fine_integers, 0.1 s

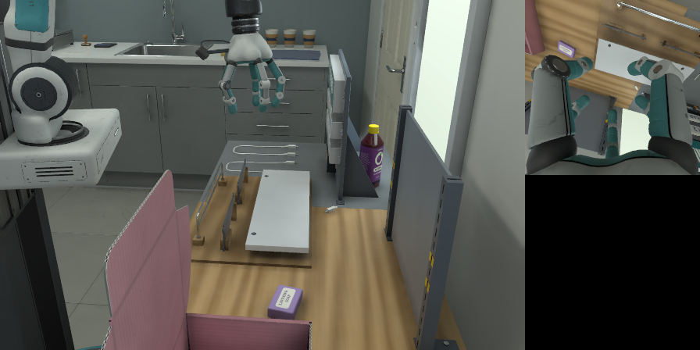R 495 3 345, 7 -13 -99, 77 63 -3, 87, tips 0 -57 147, 47 -15 147, 29 40 147, -29 39 147, -47 -15 147. Base. Camera 406 -1040 628, 10 91 -40, 99 -11 0
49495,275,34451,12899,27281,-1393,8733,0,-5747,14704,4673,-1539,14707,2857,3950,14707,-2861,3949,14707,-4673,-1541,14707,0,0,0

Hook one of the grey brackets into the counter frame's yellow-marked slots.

49591,3078,32781,14927,26013,-1486,6793,0,-4847,14704,3573,-1139,14707,2157,2950,14707,-2161,2949,14707,-3573,-1141,14707,-1,2,0
